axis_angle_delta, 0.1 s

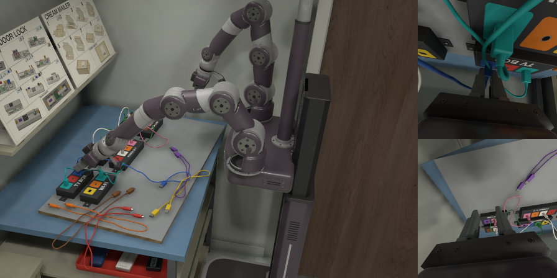R 334 -259 208, 25 -2 -97, 8 100 0, 36. L 683 181 76, 73 -7 -68, 10 100 0, 15. Base. Camera -18 1512 1074, 14 -85 -51, -98 -19 6

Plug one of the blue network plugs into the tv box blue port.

right position: 0.1 1.1 -0.5; rotation: 0.11 0.54 -0.84 4.2
left position: -0.1 0.0 -0.3; rotation: -0.09 1.00 0.00 0.8; gripper: 3.0
base: 0.0 0.0 0.0
